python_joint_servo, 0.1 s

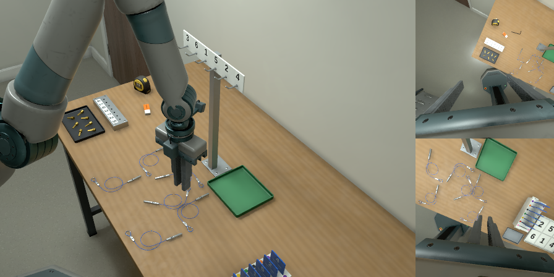R joints 161 19 126 139 19 15 -57, 265 -519 228, 0 0 -100, -29 -96 0, 16. L joints 144 24 -109 83 138 -102 56, 519 128 594, 0 0 -100, 0 -100 0, 128. Torso joints 722. Camera -414 -867 1039, 70 29 -65, 39 -92 1
right.servo_j([2.801, 0.337, 2.202, 2.418, 0.326, 0.270, -0.994])
right.gripper.move(0.016)
left.servo_j([2.521, 0.416, -1.909, 1.447, 2.405, -1.778, 0.970])
left.gripper.move(0.128)
torso.move(0.722)

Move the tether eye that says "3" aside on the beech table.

right.servo_j([2.748, 0.495, 2.269, 2.433, 0.118, 0.087, -1.216])
left.servo_j([2.521, 0.416, -1.910, 1.445, 2.403, -1.781, 0.968])
